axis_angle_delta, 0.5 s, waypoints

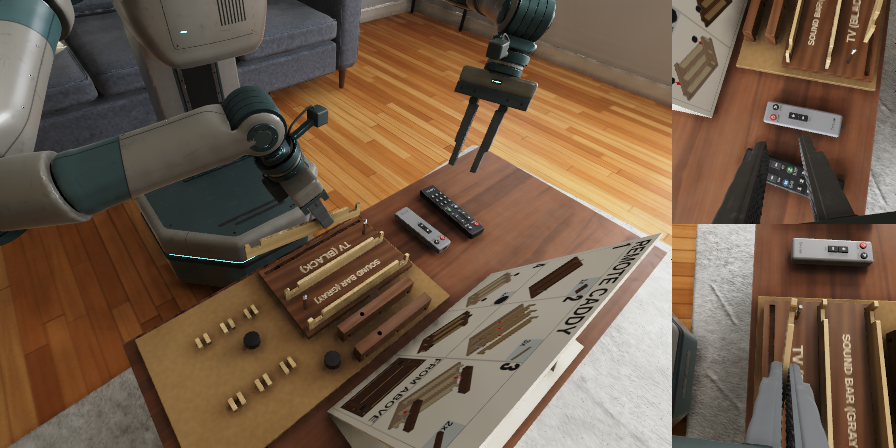R 542 -21 528, 5 41 -91, 99 -12 0, 5. L 632 257 592, 15 -40 -91, -94 -35 -1, 32. Camera 915 -307 1014, -52 44 -73, 62 79 3

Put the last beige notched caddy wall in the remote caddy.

right position: -1.3 2.4 -4.9; rotation: 0.04 0.06 1.00 7.0; gripper: 0.0
left position: 0.0 0.0 0.0
